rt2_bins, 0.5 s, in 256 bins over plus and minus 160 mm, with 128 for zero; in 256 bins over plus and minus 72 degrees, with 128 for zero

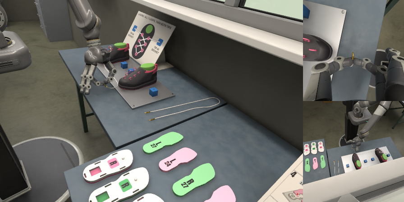R 407 -215 58, 0 -38 -93, -100 -3 1, 0, tips 0 -13 158, 30 100 174, 0 8 161, -30 100 174. Base. Camera 50 -923 532, 56 59 -58, 76 -64 9

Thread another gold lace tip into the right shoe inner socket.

0 152 222 150 141 125 130 255 128 129 127 128 123 131 128 126 127 128 125 129 128 128 128
